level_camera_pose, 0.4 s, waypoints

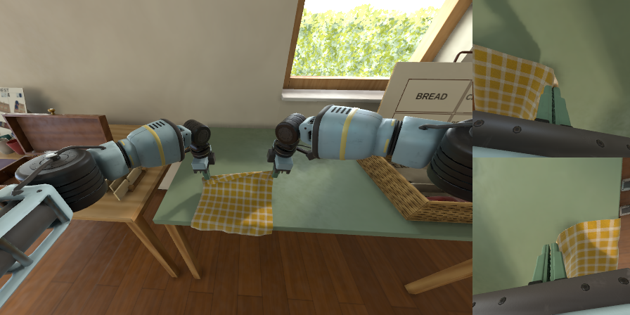R 146 421 424, -5 99 15, -6 14 -99, 2. L -120 465 455, 4 100 4, 5 -4 100, 1. Base. Head 3 39. Camera 540, 0 63 78, 100 0 0
R536605356495599515494514401002 L470616364504600504505496600001 B500500500 E500500

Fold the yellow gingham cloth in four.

R535604347496597522495522403000 L469615359504600502505498600000
